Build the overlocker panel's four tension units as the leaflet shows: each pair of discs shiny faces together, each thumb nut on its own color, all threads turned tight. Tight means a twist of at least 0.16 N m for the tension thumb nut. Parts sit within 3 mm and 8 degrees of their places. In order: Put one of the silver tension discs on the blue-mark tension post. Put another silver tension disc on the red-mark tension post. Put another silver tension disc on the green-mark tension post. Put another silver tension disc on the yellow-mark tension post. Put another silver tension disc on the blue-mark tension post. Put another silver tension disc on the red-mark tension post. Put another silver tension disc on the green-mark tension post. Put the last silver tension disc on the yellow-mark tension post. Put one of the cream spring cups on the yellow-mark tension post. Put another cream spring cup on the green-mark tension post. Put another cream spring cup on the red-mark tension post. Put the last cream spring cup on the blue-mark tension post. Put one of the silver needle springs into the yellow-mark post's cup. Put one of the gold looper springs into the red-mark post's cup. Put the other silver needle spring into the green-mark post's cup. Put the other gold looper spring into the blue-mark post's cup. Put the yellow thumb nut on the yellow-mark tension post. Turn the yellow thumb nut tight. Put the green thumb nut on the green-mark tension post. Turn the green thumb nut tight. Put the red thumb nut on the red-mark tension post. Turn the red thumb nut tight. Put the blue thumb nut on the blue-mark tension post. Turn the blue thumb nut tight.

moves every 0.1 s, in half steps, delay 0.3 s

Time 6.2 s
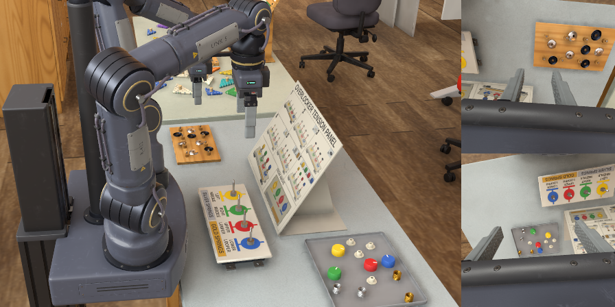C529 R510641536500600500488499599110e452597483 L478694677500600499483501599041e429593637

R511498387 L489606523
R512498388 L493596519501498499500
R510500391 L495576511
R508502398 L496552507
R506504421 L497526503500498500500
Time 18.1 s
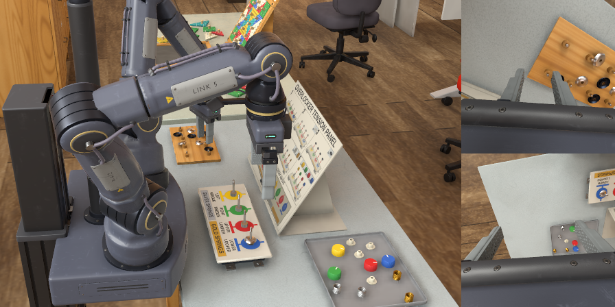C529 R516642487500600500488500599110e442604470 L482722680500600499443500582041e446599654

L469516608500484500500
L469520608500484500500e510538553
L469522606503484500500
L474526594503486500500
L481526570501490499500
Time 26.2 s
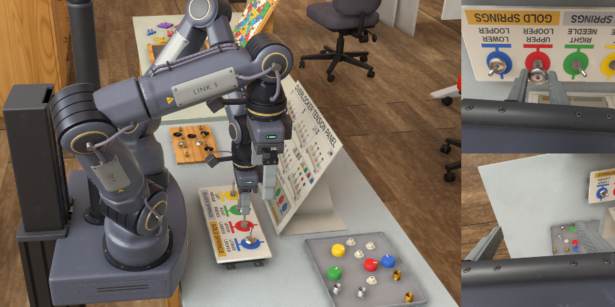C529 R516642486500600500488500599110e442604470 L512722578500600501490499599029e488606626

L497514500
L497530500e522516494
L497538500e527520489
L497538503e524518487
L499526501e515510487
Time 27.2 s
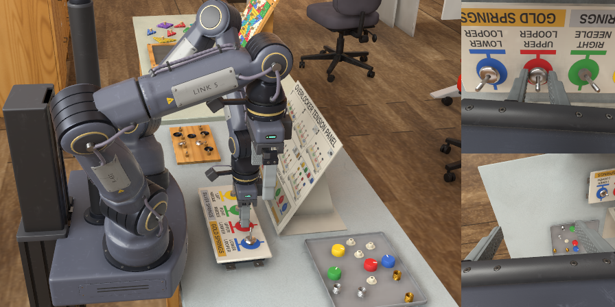C529 R516642486500600500488500599110e442604470 L512731578500600500490500599029e495610622

hold
L497494500
L497476500
L497454503499498499503
L496444510499492499500
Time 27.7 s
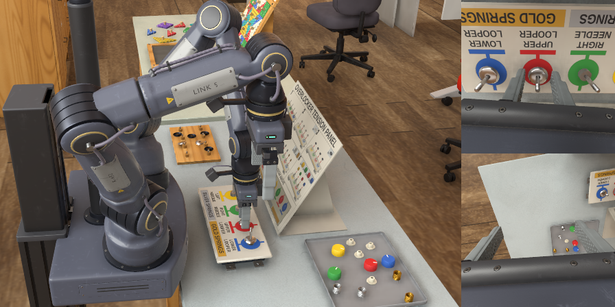C529 R516642486500600500488500599110e442604470 L512731578500600501489499599038e494610622

L492446523500484500500
L484458551500474500500
L477474580500466500500
L470486601500462500500
L469492608500462500500
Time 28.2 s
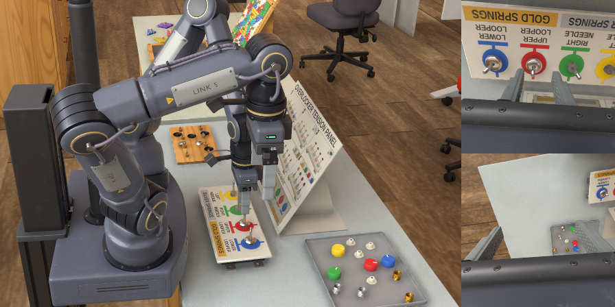C529 R516642486500600500488500599110e442604470 L510718585501600500476500597041e484603630

L469496608500464500500
L469498611501464501500
L469502611500462500500
L468504613500462500500
L468504610500462500500
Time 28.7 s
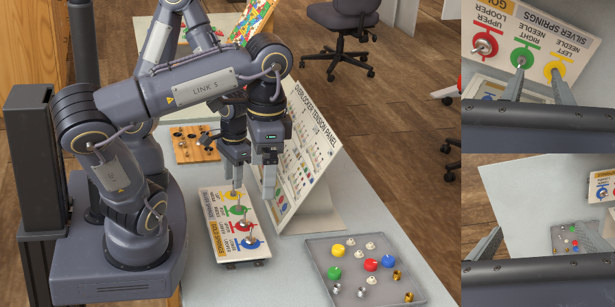C529 R516642486500600500488500599110e442604470 L504717609500600500449500586041e466598643

L469504608501464501500
L470506607501464501500
L472508608501464501500
L469508611501462499500
L469510608501464499500
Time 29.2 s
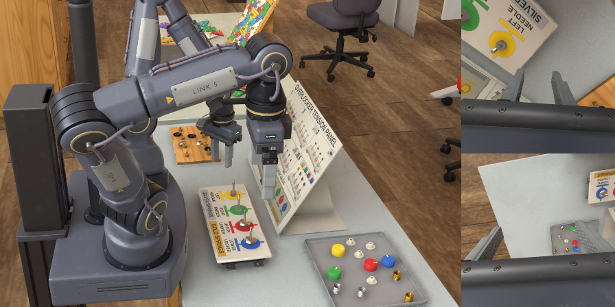C529 R516642487500600500488500599110e442604470 L495718640500600499421500561041e451597648

L470510607501464501500
L470512610501462501500
L470514610501462501500
L470518610500462500500
L470520607501464499500
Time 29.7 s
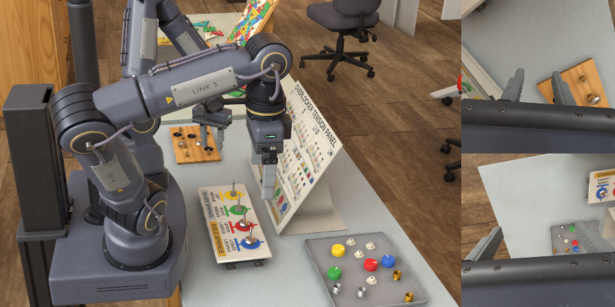C529 R516642487500600500488500599110e442604470 L489721665500600500407500536041e447597651

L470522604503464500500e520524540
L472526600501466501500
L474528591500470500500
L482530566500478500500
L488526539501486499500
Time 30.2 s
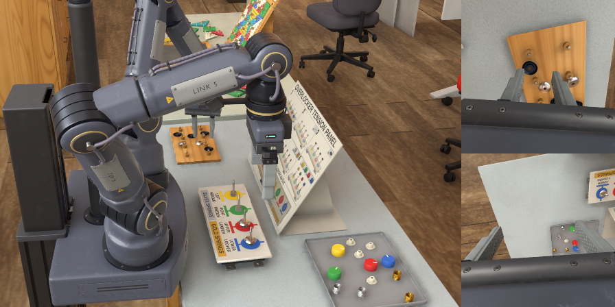C529 R516642487500600500488500599110e442604470 L480727695500600500400500501041e453603660

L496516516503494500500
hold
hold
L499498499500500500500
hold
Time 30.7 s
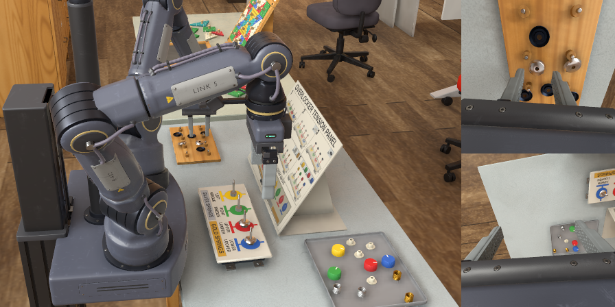C529 R516642487500600500488500599110e442604470 L479732703500600500400500492041e456608666

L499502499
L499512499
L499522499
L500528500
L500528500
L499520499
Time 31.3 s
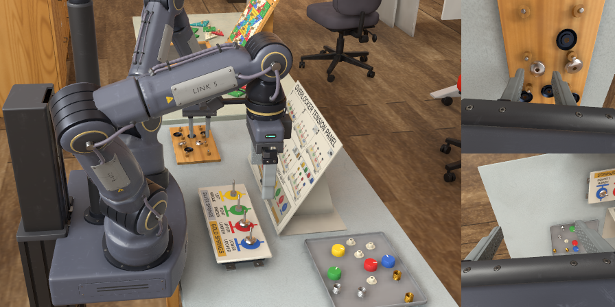C529 R516642487500600500488500599110e442604470 L479734702500600500400500492041e457609667

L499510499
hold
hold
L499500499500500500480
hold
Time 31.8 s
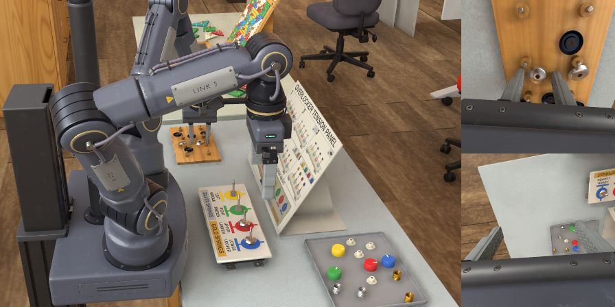C529 R516642487500600500488500599110e442604470 L479739702500600500400500492041e459612670

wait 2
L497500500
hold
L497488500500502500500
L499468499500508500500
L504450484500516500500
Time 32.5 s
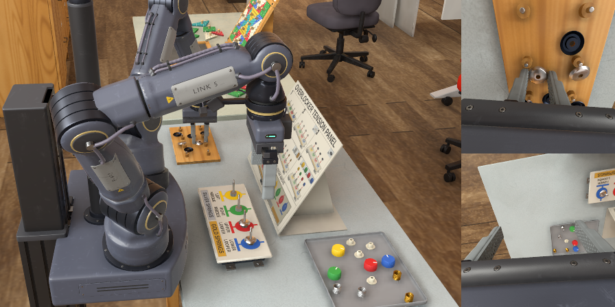C529 R516642487500600500488500599110e442604470 L479739702500600500400500492029e459612670

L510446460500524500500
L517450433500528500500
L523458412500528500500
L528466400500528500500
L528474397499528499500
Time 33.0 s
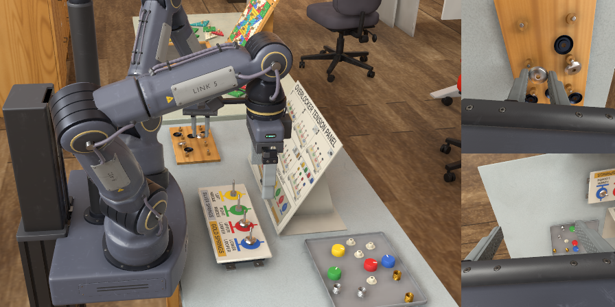C529 R516642487500600500488500599110e442604470 L481728696500600500400500507029e454604662

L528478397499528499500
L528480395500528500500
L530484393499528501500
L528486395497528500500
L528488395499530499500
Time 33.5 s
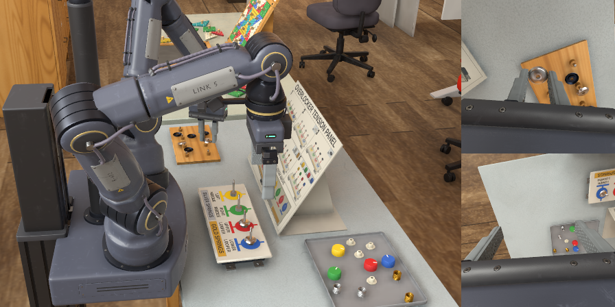C529 R516642487500600500488500599110e442604470 L488721669500600501405500532029e448598651

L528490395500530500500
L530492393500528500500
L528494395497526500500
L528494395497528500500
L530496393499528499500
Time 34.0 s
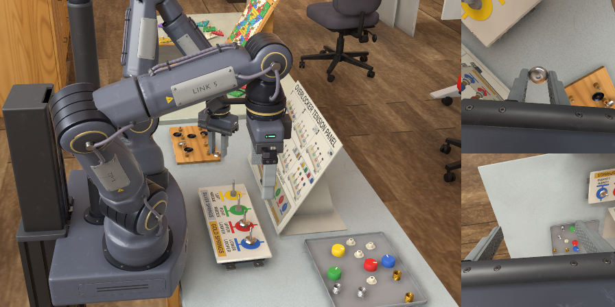C529 R516642487500600500488500599110e442604470 L497718640500600501418499557029e451597648

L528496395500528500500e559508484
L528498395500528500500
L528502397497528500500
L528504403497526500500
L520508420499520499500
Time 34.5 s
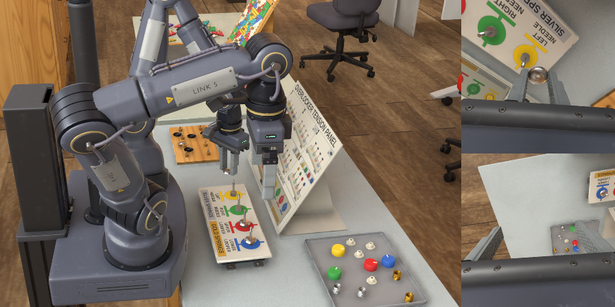C529 R516642487500600500488500599110e442604470 L504718615500600501433499574029e464598644

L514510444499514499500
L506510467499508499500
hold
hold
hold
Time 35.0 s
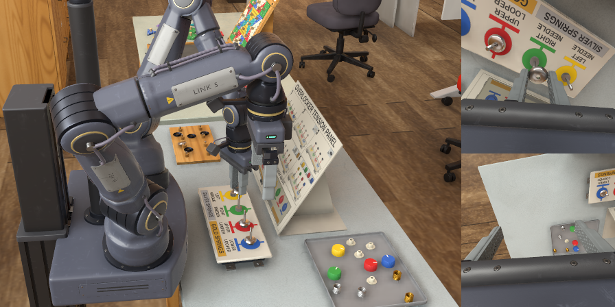C529 R516642486500600500488500599110e442604470 L509720597500600500446500584029e477601636

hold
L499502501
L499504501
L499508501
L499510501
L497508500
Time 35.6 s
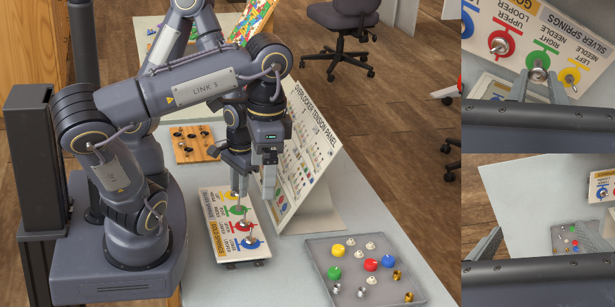C529 R516642486500600500488500599110e442604470 L509720597500600500446500584029e478601635

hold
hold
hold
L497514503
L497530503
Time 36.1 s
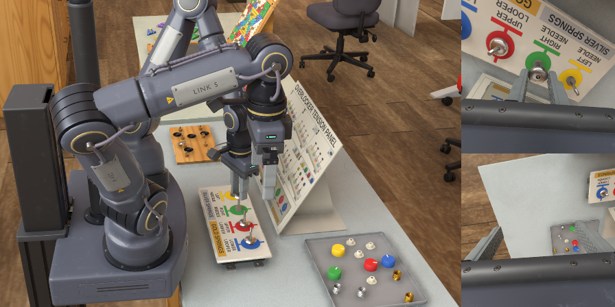C529 R516642486500600500488500599110e442604470 L509722596500600500446500584029e479602635

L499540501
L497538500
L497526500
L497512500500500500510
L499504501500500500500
